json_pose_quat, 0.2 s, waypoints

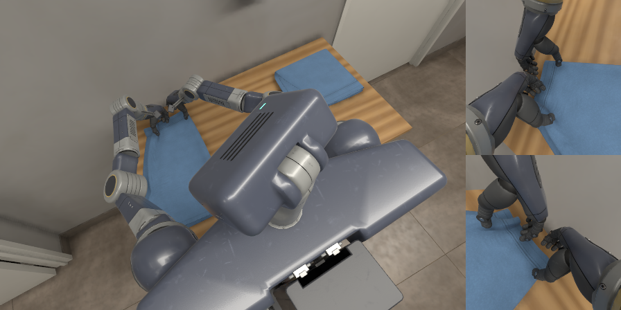R 695 9 837, -4 7 -100, 93 38 -1, 58, tips 15 10 124, 21 83 126, 4 84 125, -13 84 121, -27 86 109. L 667 101 846, -17 7 -98, -65 74 17, 58, tips 15 -10 124, 21 -84 125, 4 -83 125, -12 -84 122, -28 -86 109. Base. Camera -51 105 1794, 42 -17 -89, -51 -86 -7
{"right": {"position": [0.695, 0.009, 0.837], "rotation": [0.038, -0.558, -0.829, -0.020], "gripper": 0.058, "thumb": [0.015, 0.010, 0.124], "index": [0.021, 0.083, 0.126], "middle": [0.004, 0.084, 0.125], "ring": [-0.013, 0.084, 0.121], "little": [-0.027, 0.086, 0.109]}, "left": {"position": [0.667, 0.101, 0.846], "rotation": [0.069, 0.356, -0.930, -0.065], "gripper": 0.058, "thumb": [0.015, -0.010, 0.124], "index": [0.021, -0.084, 0.125], "middle": [0.004, -0.083, 0.125], "ring": [-0.012, -0.084, 0.122], "little": [-0.028, -0.086, 0.109]}, "base": [0.000, 0.000, 0.000]}

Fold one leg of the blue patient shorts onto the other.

{"right": {"position": [0.698, 0.012, 0.830], "rotation": [0.036, -0.559, -0.828, -0.021], "gripper": 0.059, "thumb": [0.015, 0.011, 0.124], "index": [0.021, 0.084, 0.125], "ring": [-0.013, 0.085, 0.121]}, "left": {"position": [0.667, 0.101, 0.843], "rotation": [0.072, 0.358, -0.929, -0.064]}, "base": [0.000, 0.000, -0.001]}
